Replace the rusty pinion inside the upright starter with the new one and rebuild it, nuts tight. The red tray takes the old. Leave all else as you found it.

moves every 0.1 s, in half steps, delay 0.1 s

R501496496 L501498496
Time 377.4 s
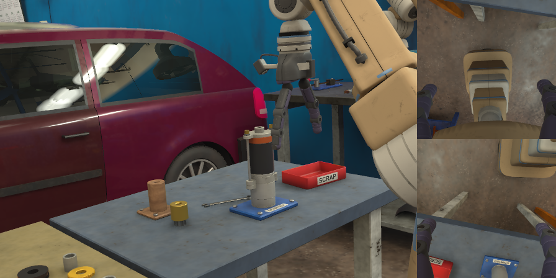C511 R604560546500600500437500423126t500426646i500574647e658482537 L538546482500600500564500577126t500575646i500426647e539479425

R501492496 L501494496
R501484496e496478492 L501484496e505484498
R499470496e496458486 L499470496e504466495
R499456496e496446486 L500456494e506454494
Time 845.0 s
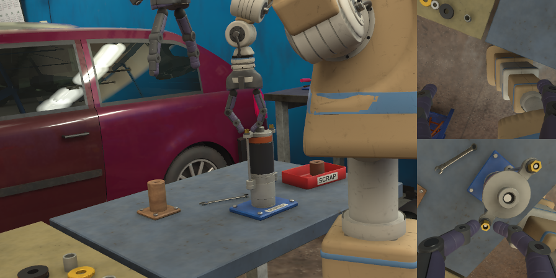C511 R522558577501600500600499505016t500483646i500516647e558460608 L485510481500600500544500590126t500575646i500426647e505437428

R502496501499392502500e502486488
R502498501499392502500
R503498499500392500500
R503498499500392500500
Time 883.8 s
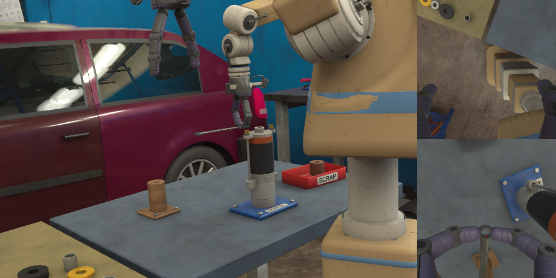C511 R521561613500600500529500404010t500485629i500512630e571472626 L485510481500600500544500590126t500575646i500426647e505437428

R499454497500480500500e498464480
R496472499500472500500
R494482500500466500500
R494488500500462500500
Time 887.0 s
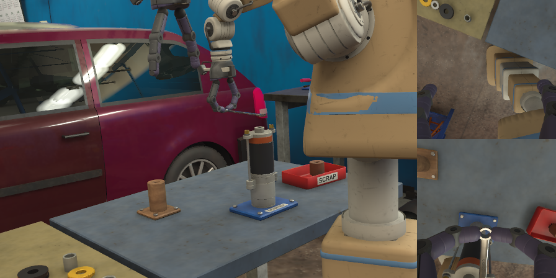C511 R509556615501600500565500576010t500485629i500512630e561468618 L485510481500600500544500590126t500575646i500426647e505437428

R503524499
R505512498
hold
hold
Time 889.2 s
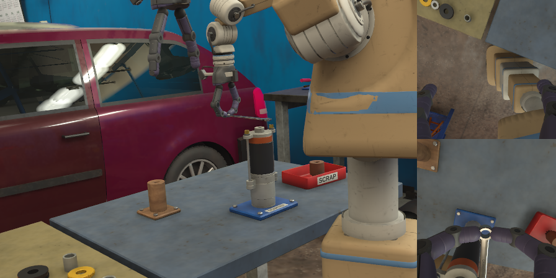C511 R511557614500600500560500580010t500485629i500512630e562468619 L485510481500600500544500590126t500575646i500426647e505437428

R508498496
R508498496
R508498494
R508498494
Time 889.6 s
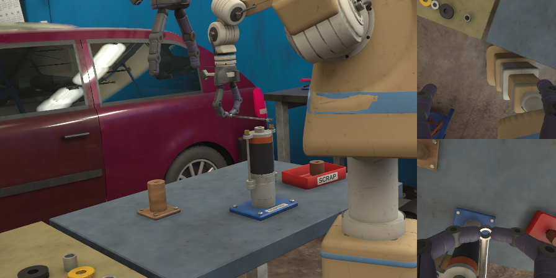C511 R512557613500600500560500580010t500485629i500512630e563468619 L485510481500600500544500590126t500575646i500426647e505437428

R508498496
R507498498
hold
hold
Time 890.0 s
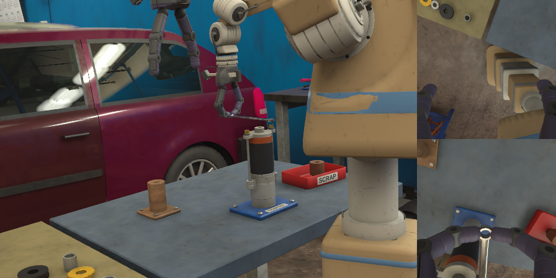C511 R513557613500600500560500580010t500485629i500512630e564468620 L485510481500600500544500590126t500575646i500426647e505437428

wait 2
Rt500516490i500473478
R503498497
hold
R503498499
hold
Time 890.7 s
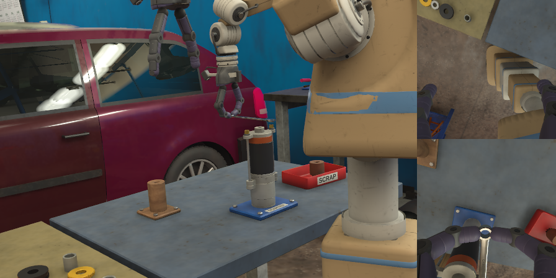C511 R513557613500600500560500580010t500485629i500512630e564468620 L485510481500600500544500590126t500575646i500426647e505437428

hold
R509498505500508500500
R516498514500518500500
R524496521500526500500
R529496525500532500500
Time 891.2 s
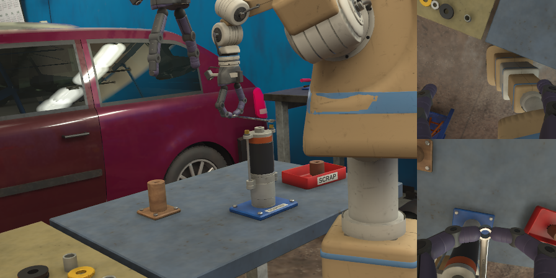C511 R516557616500600500571500570010t500485629i500512630e567468622 L485510481500600500544500590126t500575646i500426647e505437428

R535496527500536500500
R536498523500538500500
R538498520500538500500
R538496518501536498500
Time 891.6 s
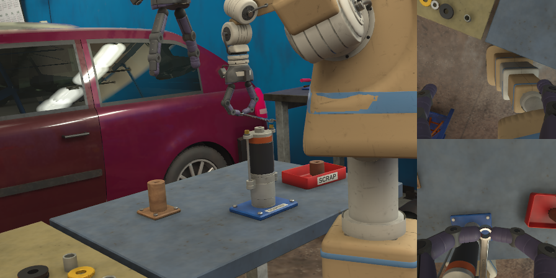C511 R524558622500600500588500548010t500485629i500512630e574470627 L485510482500600500544500590126t500575646i500426647e505437428

R541496517501536498500
R542496513500538500500
R543496511500538500500
R544498507501536498500
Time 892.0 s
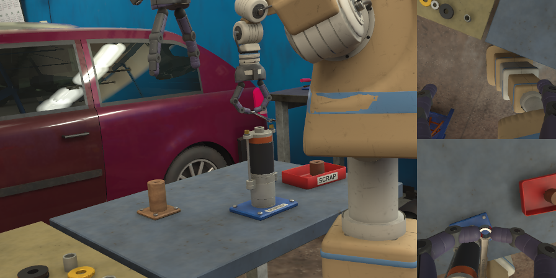C511 R532557625500600500597500525010t500485629i500512630e583471632 L485510482500600500544500590126t500575646i500426647e505437428

R545498505501536498500
R544496501500536500500
R544496496498538499500
R544496495498538499500
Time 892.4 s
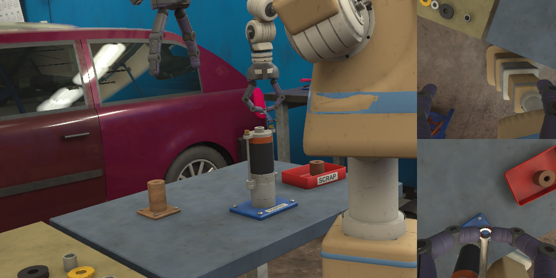C511 R542558625500600500600500493010t500485629i500512630e591473635 L485510482500600500544500590126t500575646i500426647e505437428

R543496492500536500500e534502506
R542498489501536498500e533494503
R543498486501536498500e531496503
R542496483500536500500e531500503
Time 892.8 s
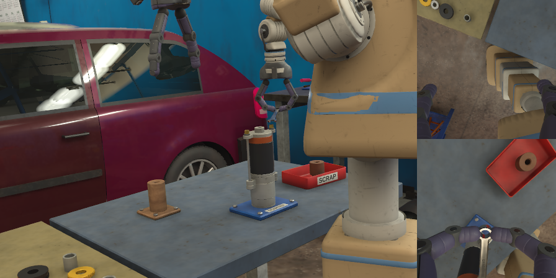C511 R551558623500600500594500467010t500485629i500512630e600474636 L485510482500600500544500590126t500575646i500426647e505437428

R541496481500538500500e531504503
R540496478499538497500e527504503
R537496475499536497500
R533496473500536500500
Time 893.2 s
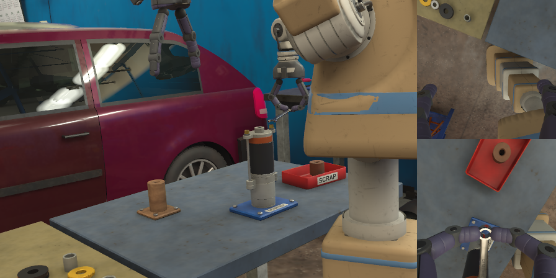C511 R558557620500600500583500445010t500485629i500512630e606475637 L485510482500600500544500590126t500575646i500426647e505437428

R528498476500530500500
R521498482498522499500
R510496489
hold
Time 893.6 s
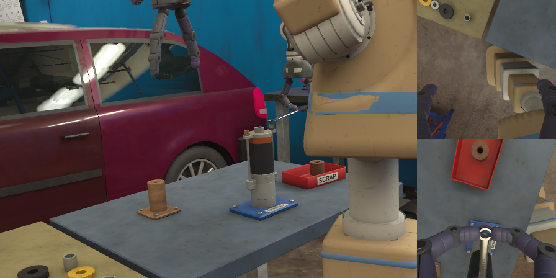C511 R563558616500600500573500432010t500485629i500512630e609476637 L485510482500600500544500590126t500575646i500426647e505437428

R501496496500500500500
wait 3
R501498498
R501498496
R502496494500502500500
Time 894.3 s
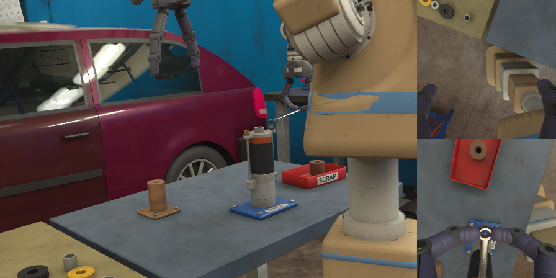C511 R563558616500600499573499432010t500485629i500512630e609476637 L485510482500600500544500590126t500575646i500426647e505437428

R505496493500506500500
R507496492500508500500
R508496490500508500500
R508496490500508500500
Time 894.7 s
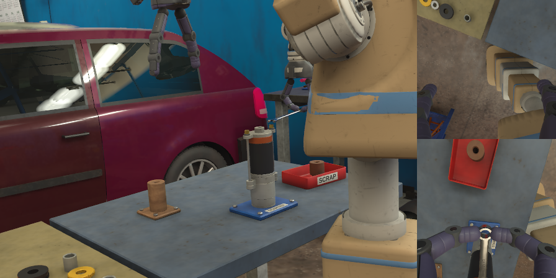C511 R564558615500600499570499429010t500485629i500512630e610476637 L485510482500600500544500590126t500575646i500426647e505437428

R508498490500508500500
R508498490499508502500
R507496492499506502500
R505496493500506500500
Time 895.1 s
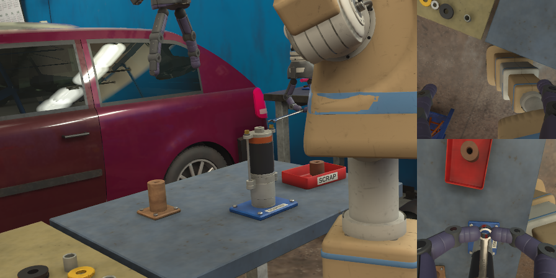C511 R565558613500600499566500425010t500485629i500512630e611477637 L485510482500600500544500590126t500575646i500426647e505437428

R502496494
hold
hold
hold
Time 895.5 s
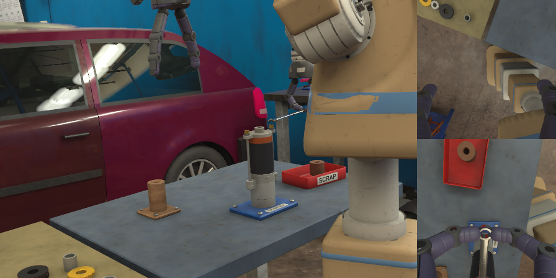C511 R565557613500600499564499423010t500485629i500512630e611476637 L485510482500600500544500590126t500575646i500426647e505437428

R499498502500496500500
R495496507500492500500
R497496508
R502496507502496501500
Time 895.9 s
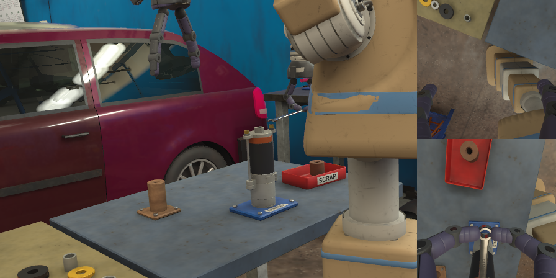C511 R564557615500600499567499426010t500485629i500512630e610477637 L485510482500600500544500590126t500575646i500426647e505437428

hold
hold
hold
hold
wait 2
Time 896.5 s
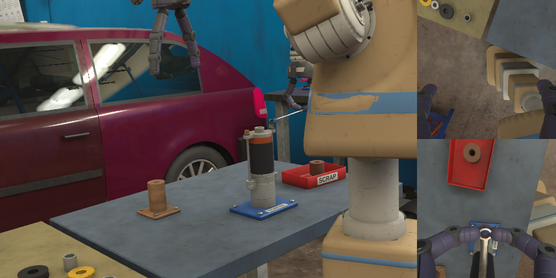C511 R565557615500600500568500426010t500485629i500512630e611477637 L485510482500600500544500590126t500575646i500426647e505437428

R499496496
hold
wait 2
R506494502
R508494507
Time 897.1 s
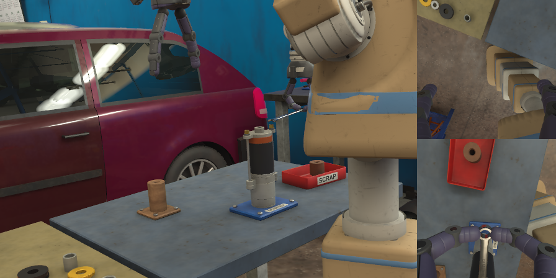C511 R565557615500600500568500426010t500485629i500512630e611477637 L485510482500600500544500590126t500575646i500426647e505437428

R509492510
R507488509e511494498
R505476504e509480493
R500464500e503472491
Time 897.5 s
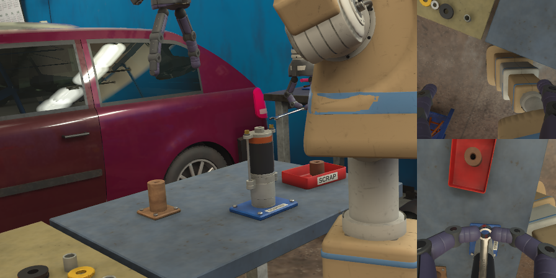C511 R566556618500600500568500426010t500485629i500512630e614476636 L485510482500600500544500590126t500575646i500426647e505437428

R489456496500504500500e491470490
R470456494500506500500e474462489
R444470491500510500500e445458487
R419486488500512500500e421458484
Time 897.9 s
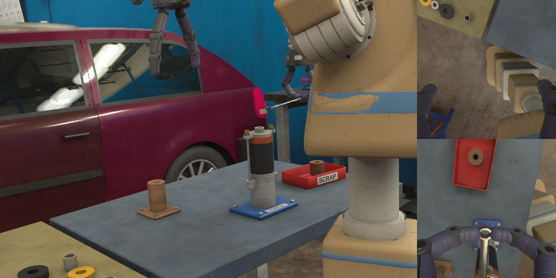C511 R561547617500600500565500424010t500485629i500512630e608468634 L485510482500600500544500590126t500575646i500426647e505437428

R409498489500512500500e409468480
R407506488499512502500e407484480
R407518486499512502500e407494480
R409528487499512502500e408504478
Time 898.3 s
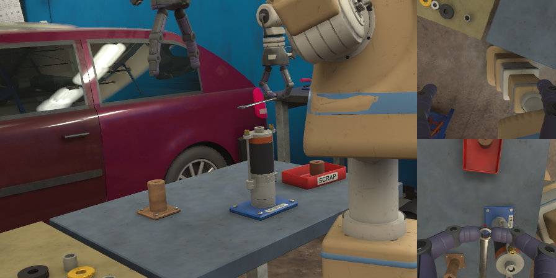C511 R542548615501600500558499418010t500485629i500512630e588463629 L485510482500600500544500590126t500575646i500426647e505437428

R415540489501514503500e414518478
R425552490501514503500e422530481
R447570494501514503500e438544491
R470584496501514504500e456560504
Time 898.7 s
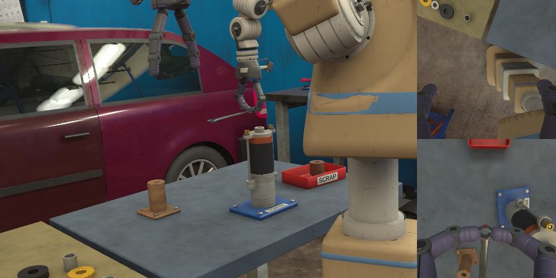C511 R524558613501600500550499413010t500485629i500512630e571469625 L485510481500600500544500590126t500575646i500426647e505437428

R488592498499514504500e469572510
R496596499499512502500
R500594500501512503500
R501594498501512503500
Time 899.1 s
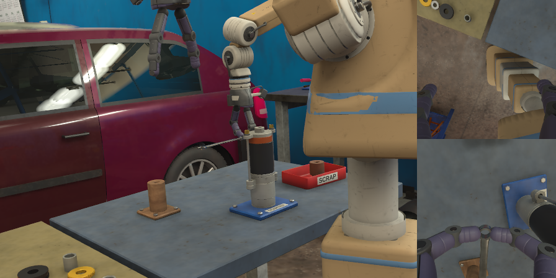C511 R521579613501600499541499409010t500485629i500512630e565483627 L485510482500600500544500590126t500575646i500426647e505437427

R501592498499512502500
R500590500499512502500
R500574500501510503500
R501562498502506501500e492558493
